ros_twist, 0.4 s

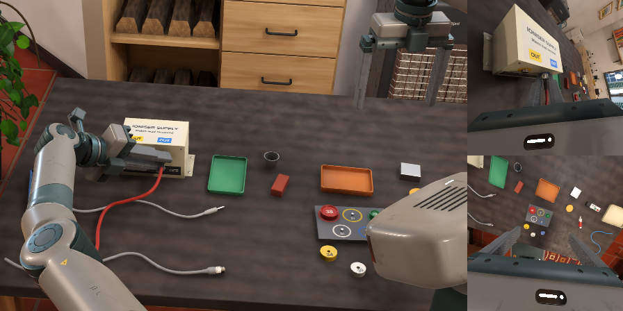R 699 -173 313, 0 0 -100, 0 -100 0, 128. L 883 244 59, 36 -80 -47, -10 -54 84, 17. Camera -367 334 1015, 79 -16 -60, -16 -99 5

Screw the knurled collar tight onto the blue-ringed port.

right_twist: {linear: {x: -0.001, y: -0.002, z: 0.000}, angular: {x: 0.00, y: 0.00, z: 0.00}}
right_gripper: {position: 0.128}
left_twist: {linear: {x: 0.001, y: -0.004, z: -0.001}, angular: {x: 1.15, y: -0.23, z: 0.00}}
left_gripper: {position: 0.008}
